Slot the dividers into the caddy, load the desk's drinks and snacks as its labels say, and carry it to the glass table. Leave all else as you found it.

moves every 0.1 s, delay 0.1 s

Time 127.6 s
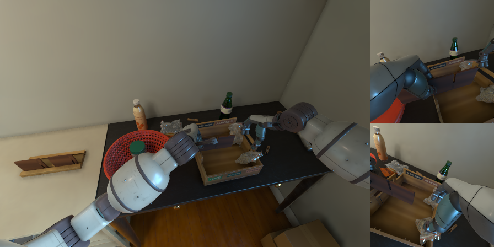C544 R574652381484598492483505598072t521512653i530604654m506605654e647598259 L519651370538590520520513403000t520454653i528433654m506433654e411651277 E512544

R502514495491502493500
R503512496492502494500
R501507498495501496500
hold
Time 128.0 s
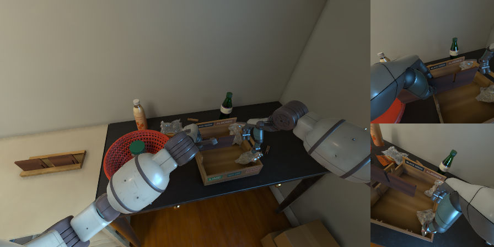C544 R575658378492598482486517598072t521512653i530604654m506605654e645598263 L519651370538590520520513403000t520454653i528433654m506433654e412651277 E512544

hold
hold
Lt501479492i501514494
hold
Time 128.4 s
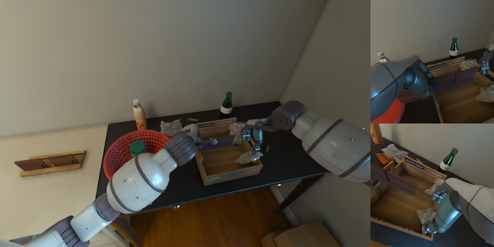C544 R575657378492598481486517597072t521512653i530604654m506605654e645598263 L519651370538590520520513403000t520454653i529433654m506433654e411651277 E512544

R501500501
R501500502
hold
R500500501
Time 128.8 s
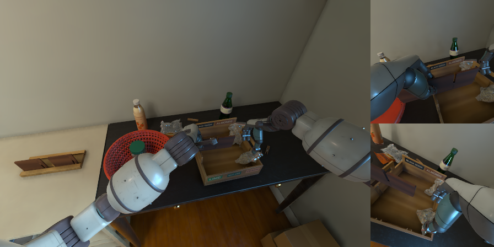C544 R575657378492598481486517597072t521512653i530604654m506605654e645598263 L519651370538590520520513403000t521454653i530434654m506433654e411651277 E512544

hold
hold
R492509498500494498500
R484518495501489495500
R482525495501488495500
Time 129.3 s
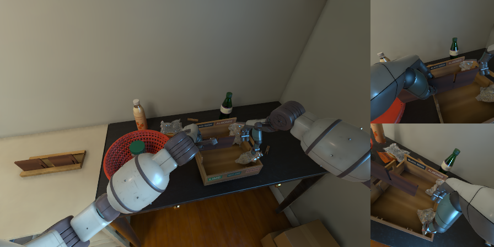C544 R572661377497598482479517596072t521512653i530604654m506605654e643599264 L519651370538590520520513403000t521454653i530434654m506433654e411651277 E512544

R487526497501492496500
R494528499500496498500
R498530500
R500529501
